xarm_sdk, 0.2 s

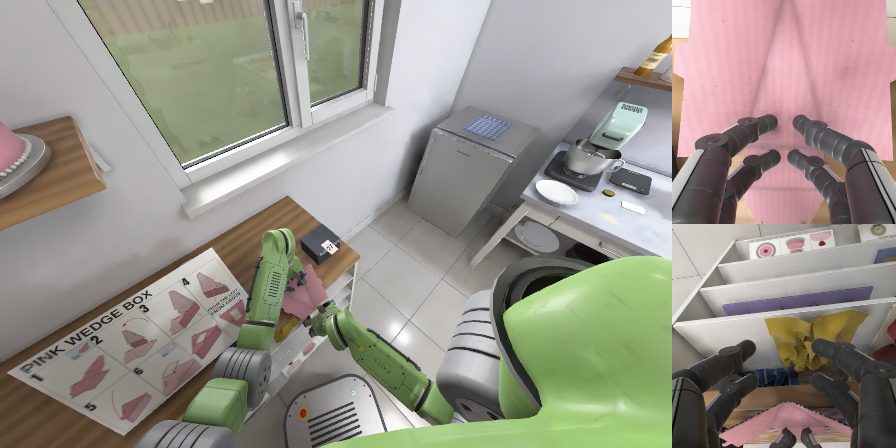R 364 -47 840, 47 16 -87, -33 94 0, 50, tips 18 -33 147, 18 33 147, -18 33 146, -18 -33 147. L 495 17 885, 0 0 -100, -46 89 0, 13, tips 19 15 148, 18 -14 148, -18 -10 146, -18 12 147. Base. Camera 105 -25 1651, 61 -20 -77, -31 -95 0
right.set_servo_cartesian([364.4, -47.4, 840.5, -179.9, 29.9, -160.4])
right.set_gripper_position(334)
right.move_thumb(18.4, -32.7, 146.8)
right.move_index(18.4, 32.9, 146.7)
right.move_middle(-18.4, 33.2, 146.3)
right.move_ring(-18.4, -33.2, 146.6)
left.set_servo_cartesian([495.5, 16.5, 884.8, -179.8, 0.1, -152.9])
left.set_gripper_position(87)
left.move_thumb(18.6, 15.0, 148.5)
left.move_index(18.4, -13.8, 148.3)
left.move_middle(-18.4, -10.5, 146.3)
left.move_ring(-18.4, 11.6, 147.5)
base.move(0.0, 0.0, 0.0)

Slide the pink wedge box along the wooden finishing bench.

right.set_servo_cartesian([363.8, -48.0, 840.6, -179.9, 29.8, -160.7])
right.set_gripper_position(333)
right.move_index(18.4, 33.2, 146.8)
right.move_middle(-18.4, 33.3, 146.3)
right.move_ring(-18.4, -32.8, 145.9)
left.set_servo_cartesian([530.9, 34.3, 889.0, -179.8, 0.3, -152.9])
left.set_gripper_position(59)
left.move_thumb(18.6, 11.8, 146.9)
left.move_index(18.4, -11.7, 146.7)
left.move_middle(-18.4, -10.7, 146.4)
left.move_ring(-18.4, 11.0, 146.4)
